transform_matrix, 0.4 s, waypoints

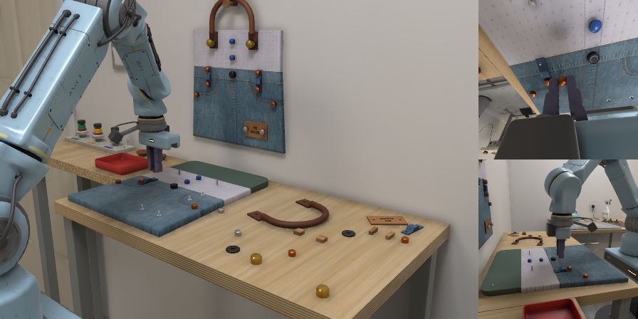R 558 214 63, -1 0 -100, -1 -100 0, 12. Camera -172 -667 393, 74 62 -27, 64 -77 -1
matrix: 1.000 -0.010 -0.006 0.558 -0.010 -1.000 -0.002 0.214 -0.006 0.002 -1.000 0.063; gripper: 0.012

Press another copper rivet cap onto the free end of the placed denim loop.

matrix: 1.000 -0.010 -0.002 0.577 -0.010 -1.000 0.002 0.246 -0.002 -0.002 -1.000 0.052; gripper: 0.000
